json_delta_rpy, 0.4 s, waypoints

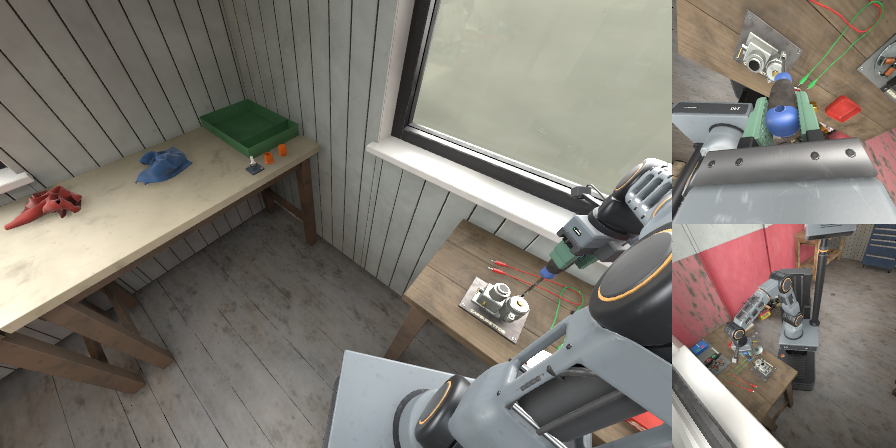R 396 -230 1039, -1 1 -100, 22 -98 -1, 31. Base. Head 12 49. Camera 16 183 1476, 64 14 -75, 21 -98 0

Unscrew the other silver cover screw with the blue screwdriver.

{"arm": {"position": {"x": 1.5, "y": 2.4, "z": -4.0}, "rotation": {"roll": -0.3, "pitch": 0.2, "yaw": 55.6}, "grip": 0.23}, "base": {"forward": 0.1, "left": 0.0, "turn_left": 0.0}, "head": {"pan": -0.3, "tilt": 0.0}}
